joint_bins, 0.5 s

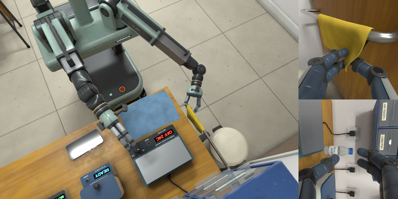R joints -4 102 78 20 -26 -20, 769 -87 977, 96 21 -21, 20 5 98, 32, tips 0 -25 145, 12 24 146, -12 24 146. L joints 32 66 176 85 -70 -22, 692 295 630, 73 -65 -21, -67 -74 -1, 0, tips 0 4 147, 12 -7 148, -12 -5 147. Torso joints 413. Camera 921 -82 1720, -34 17 -92, 47 88 -1

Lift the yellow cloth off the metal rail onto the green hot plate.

128 128 128 128 128 128 66 128 128 128 128 128 128 128 128 128 132 134 129 126 125 92 0 128 128 128 128 128 128 128 128 128 128
